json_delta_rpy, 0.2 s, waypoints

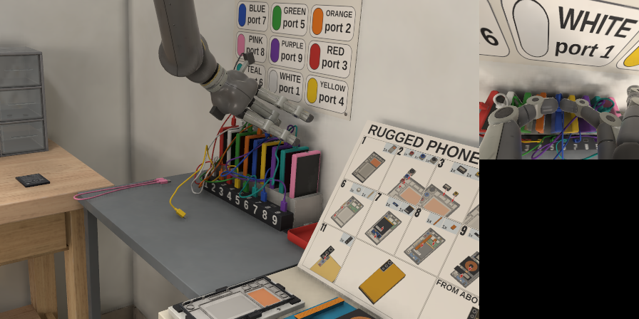R 801 -187 191, 71 -35 -61, -37 -92 10, 1, tips 0 -14 157, 30 121 160, 0 11 160, -30 121 160. Base. Camera -263 -810 473, 80 53 -29, 56 -83 4

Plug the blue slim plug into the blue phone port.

{"arm": {"position": {"x": -0.8, "y": -2.6, "z": -6.2}, "rotation": {"roll": 0.0, "pitch": 0.3, "yaw": -0.1}, "thumb": {"thumb_x": 0.0, "thumb_y": 0.0, "thumb_z": 0.8}, "index": {"index_x": 0.0, "index_y": 0.5, "index_z": -0.2}, "middle": {"middle_x": 0.0, "middle_y": -0.8, "middle_z": 0.1}, "ring": {"ring_x": 0.0, "ring_y": 0.2, "ring_z": 0.0}}}
